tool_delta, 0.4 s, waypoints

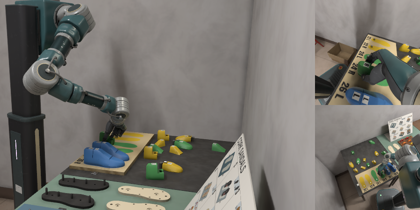R -211 446 1321, -43 90 10, 23 0 97, 34, tips 14 21 124, 23 69 125, 6 71 125, -11 43 56, -22 42 51. Base. Camera 511, 1 21 98, 100 -4 0

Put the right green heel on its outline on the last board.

R499504502501499499485t501526493i500488498m500487496r500500500l500500500 B500500500
